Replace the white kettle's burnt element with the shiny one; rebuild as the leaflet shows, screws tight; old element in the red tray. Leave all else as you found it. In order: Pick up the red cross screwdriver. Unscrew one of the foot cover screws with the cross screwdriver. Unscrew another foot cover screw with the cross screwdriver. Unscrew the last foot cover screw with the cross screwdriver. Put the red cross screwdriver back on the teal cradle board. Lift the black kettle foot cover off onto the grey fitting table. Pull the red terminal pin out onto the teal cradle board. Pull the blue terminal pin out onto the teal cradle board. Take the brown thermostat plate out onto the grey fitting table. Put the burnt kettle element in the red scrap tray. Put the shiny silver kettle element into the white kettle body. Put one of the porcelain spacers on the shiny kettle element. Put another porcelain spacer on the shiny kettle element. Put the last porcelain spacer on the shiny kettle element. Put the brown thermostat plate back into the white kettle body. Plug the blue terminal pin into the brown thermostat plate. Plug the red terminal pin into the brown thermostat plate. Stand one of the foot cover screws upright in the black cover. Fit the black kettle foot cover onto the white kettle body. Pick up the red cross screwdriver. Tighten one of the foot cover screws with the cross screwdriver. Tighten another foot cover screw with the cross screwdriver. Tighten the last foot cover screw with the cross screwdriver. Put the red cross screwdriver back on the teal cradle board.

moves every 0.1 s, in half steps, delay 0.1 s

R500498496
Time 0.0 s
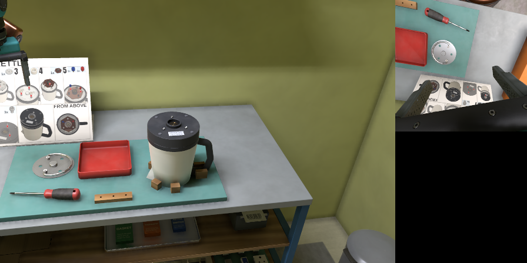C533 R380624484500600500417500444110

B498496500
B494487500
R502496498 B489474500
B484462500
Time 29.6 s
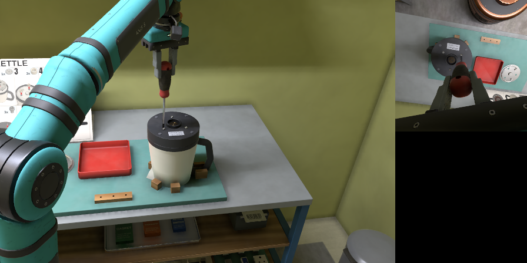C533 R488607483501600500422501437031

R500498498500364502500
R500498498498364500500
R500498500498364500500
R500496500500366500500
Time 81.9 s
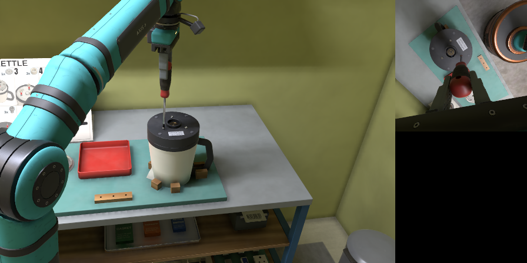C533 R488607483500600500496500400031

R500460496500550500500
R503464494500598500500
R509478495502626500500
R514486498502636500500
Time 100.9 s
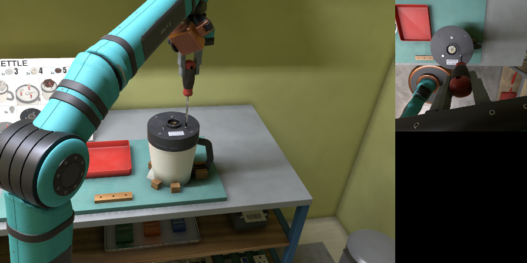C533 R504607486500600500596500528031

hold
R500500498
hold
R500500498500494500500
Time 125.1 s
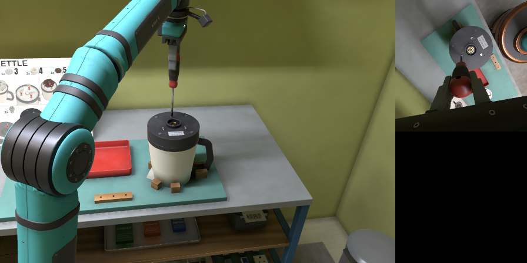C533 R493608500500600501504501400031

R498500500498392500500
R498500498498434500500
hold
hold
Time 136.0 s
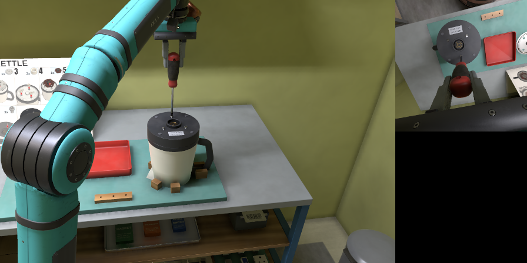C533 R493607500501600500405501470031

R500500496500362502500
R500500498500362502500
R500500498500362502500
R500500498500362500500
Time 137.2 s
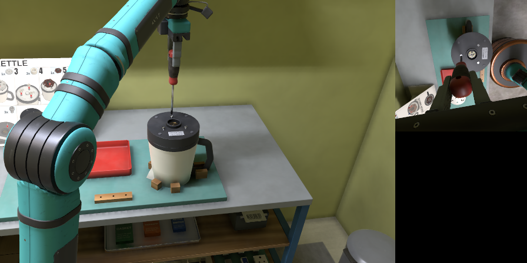C533 R493605500500600500526500403031

R499496494502634500500
R497496494502634500500
R496496496502634500500
R498496496502634500500
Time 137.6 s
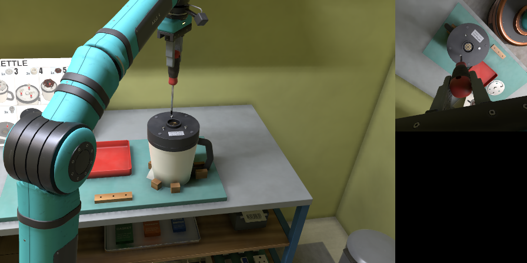C533 R493605500500600500440500420031

R498496496500636500500
R498496496500636498500
R496498498500636498500
R496498498500636498500
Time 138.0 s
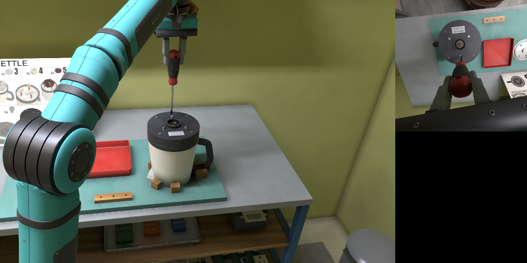C533 R493605500500600500401500488031

R496496498502636500500
R498496498502636500500
R498496498500636500500
R498496498500636500500
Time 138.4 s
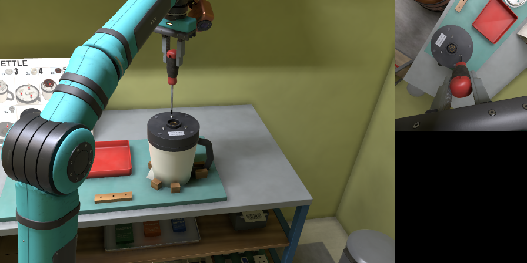C533 R492605500500600501417500556031

R498496498500634500500
R500496498500634500500
R500496498500636500500
R500498498500636502500
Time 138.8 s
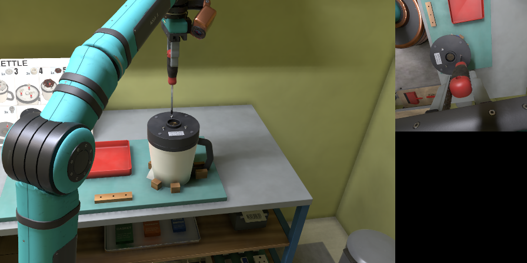C533 R492605500501600500484500599031

R500498498500636502500
R500498498500636500500
R502496498500636500500
R500496498500636500500
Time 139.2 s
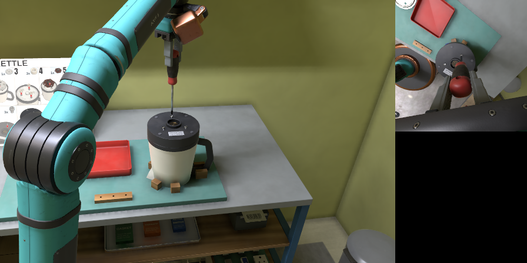C533 R492605500500600500561500579031

R500502498500610502500
R500510498500568502500
R500514498500504500500
R498508496502440500500
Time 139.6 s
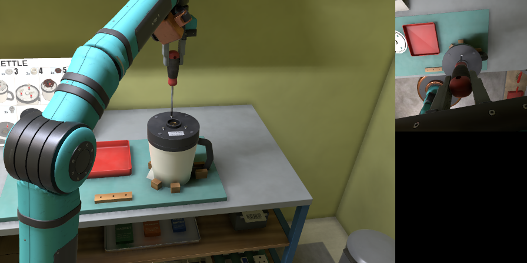C533 R493607500500600500594500534031

R498502496502394500500
R498500496500372500500
R498500496500366500500
R496500496500364500500
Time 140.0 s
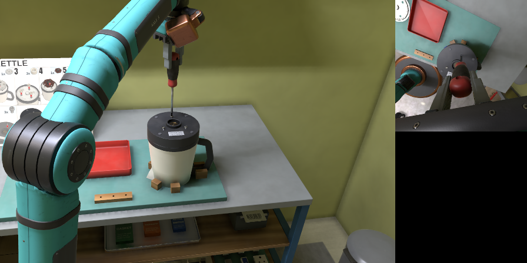C533 R492607500500600500560500580031

R496500496500364500500
R498500496500364500500
R498500496500364500500
R501500494502362500500
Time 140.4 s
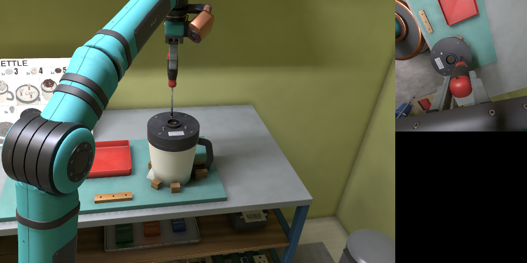C533 R492607500500600500484500599031

R501500494502362500500
R501500494502364500500
R500500496500364500500
R500500496500364500500
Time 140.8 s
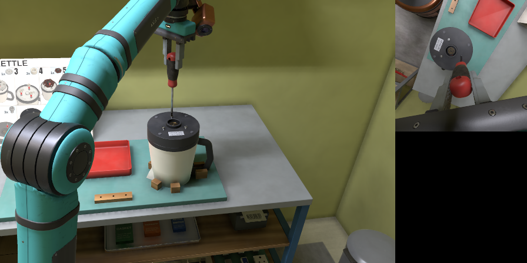C533 R492607500500600500417500556031

R500500496500362500500
R500500496500362502500
R500500496500364502500
R500500496500364502500
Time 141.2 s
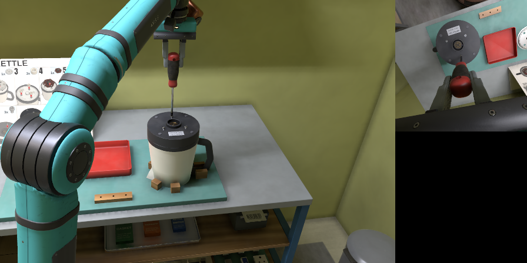C533 R493607500501600500403501477031

R500500498500364502500
R500500498500362502500
R500500498500362500500
R500500498500364500500
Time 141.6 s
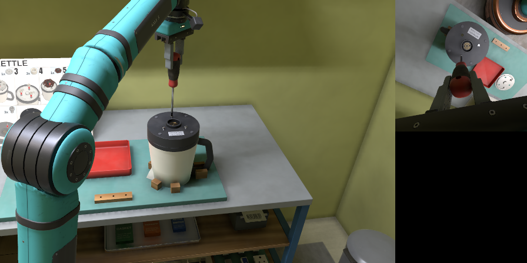C533 R493607500500600500459500409031

R500500498500364500500
R500500498500364500500
R500500498500380500500
R498500498500422500500
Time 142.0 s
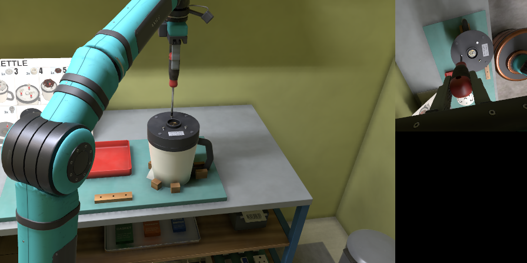C533 R493607500500600501536501407031

hold
R498500498498488500500
hold
hold
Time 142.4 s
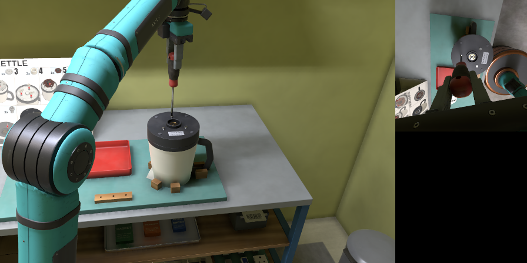C533 R493607500500600500551500414031

R498500496500500500500
hold
R498492496
R498482496500504500500
R498480496500536500500
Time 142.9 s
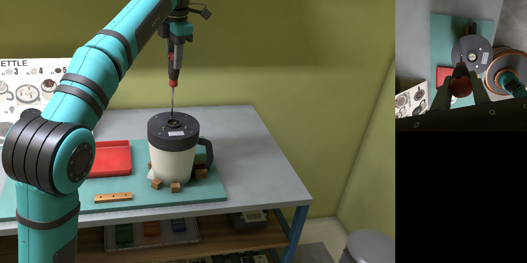C533 R493607500500600500551500414031

R500486496500580500500
R500494496500616500500
R500498496500632500500
R499496494502634500500
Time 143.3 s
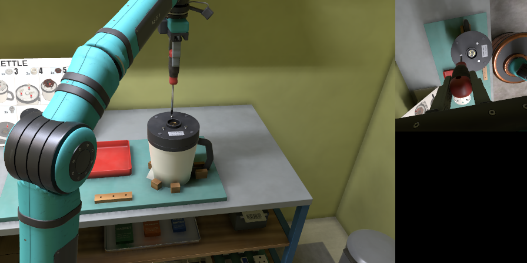C533 R493605500500600500515500401031

R499496494502634500500
R497496494502636500500
R496498496502636500500
R496498496500636500500
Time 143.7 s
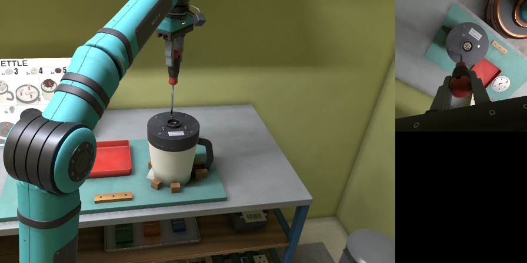C533 R493605500500600500439500421031

R498496496500634500500
R498496498500636500500
R498496498500636498500
R496496498500636498500
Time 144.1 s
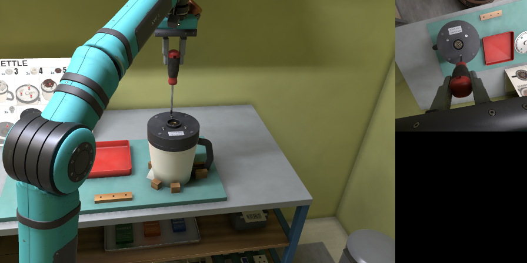C533 R493605499500600500400500501031

R496496498500636500500
R498496498500636500500
R500498498500636500500
R500498498500634500500
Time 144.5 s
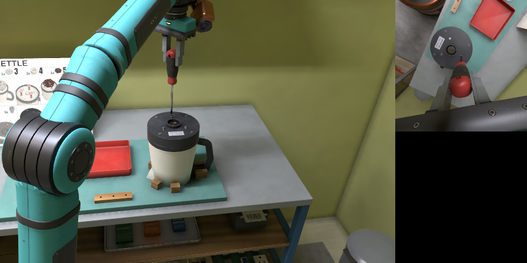C533 R492605500500600500432500573031

R498498498500634500500
R498496498500636500500
R500496500500636500500
R500496500500636500500
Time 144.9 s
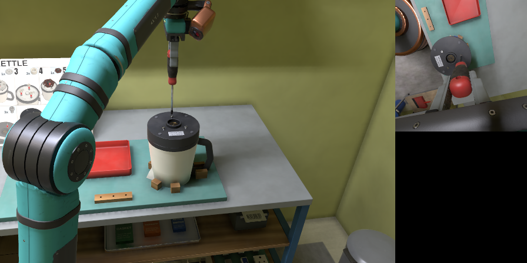C533 R492605500500600500507500600031

R500496498500636500500
R500496498500636500500
R502496498500636502500
R502504498502608502500
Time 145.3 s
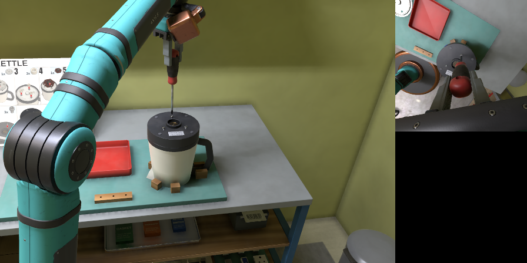C533 R492605500501600500577499563031

R500512496
R498514496500496500500
R498508496500434500500
R498502498500392500500
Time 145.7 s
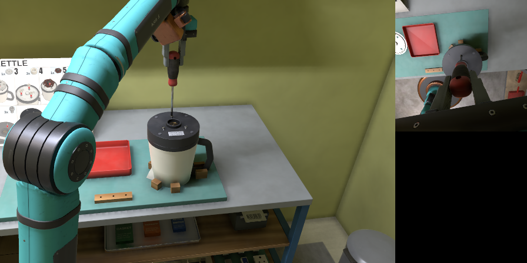C533 R492607500500600500592500539031

R498500496500372500500
R498500496500366500500
R496500496500364500500
R498500496500362500500
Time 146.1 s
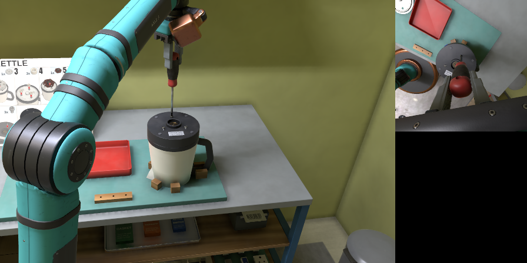C533 R492607500500600500551500586031

R498500496500362500500
R499500494502362500500
R499500494502362500500
R499500494502362500500
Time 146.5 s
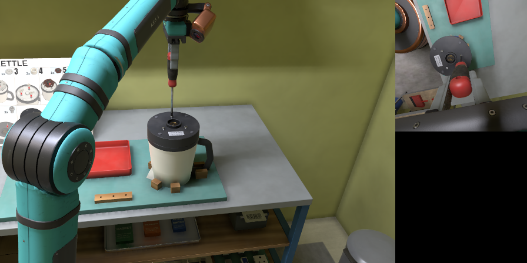C533 R492607500500600500462500593031

R500500496500362500500
R500500496500364500500
R500500496500364500500
R500500496500364502500
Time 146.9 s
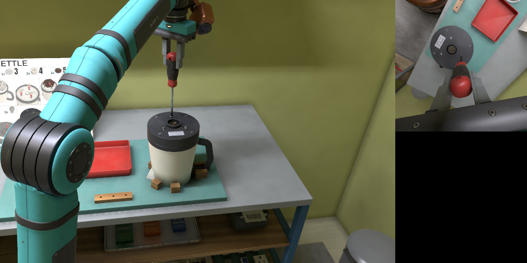C533 R492607500501600500407501536031

R500500496500362502500
R502500496500362502500
R500500496500362502500
R500500498500362500500
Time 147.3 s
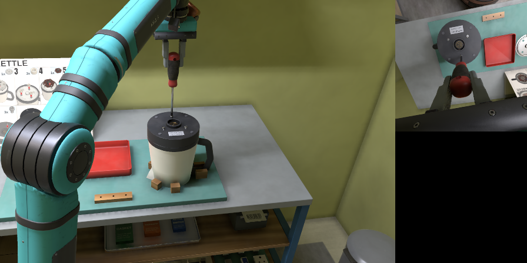C533 R493607500500600500406500466031

R500500498500362500500
R500500498500362500500
R500500498500364500500
R500500498500392500500
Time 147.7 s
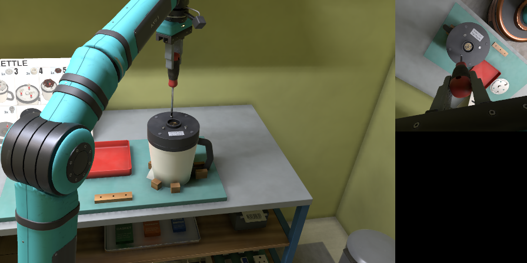C533 R493607500500600500461501408031

R500500498500436500500
hold
R500500498500492500500
hold
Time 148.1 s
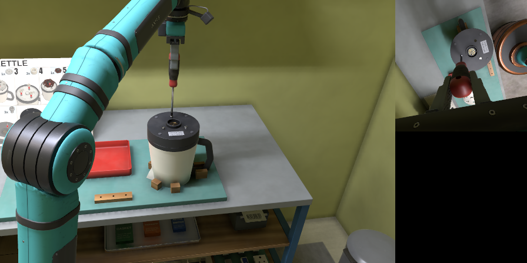C533 R493607500500600501507501400031

hold
R498488496
R498476496
R491456493500500502500
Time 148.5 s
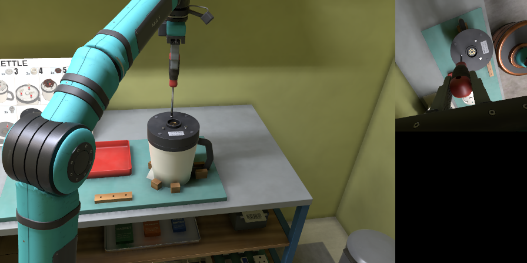C533 R493607500500600500508500400031

R481448488500500504500
R462454478499500508500
R443470468499502512500
R418492455498502518500
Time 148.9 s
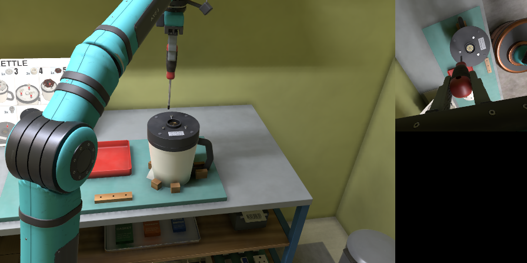C533 R489599498497600500508500400031

R401514449499502524500
R395538446499502528500
R399560447499504530500
R405576449499504530500
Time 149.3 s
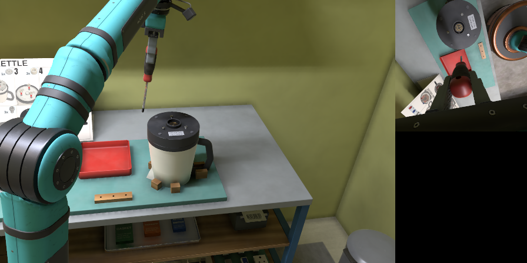C533 R473603490484599499506500400031

R407582452499504530500
R406584454501504528500
R408584454501504528500
R409584452501504528500
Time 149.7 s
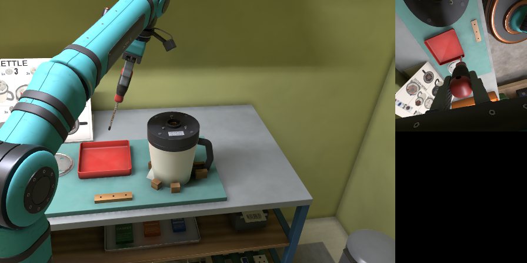C533 R459616483469595499504501400031

R411584452499504530500
R411584452499504530500
R410584454499502528500
R408584454501502528500
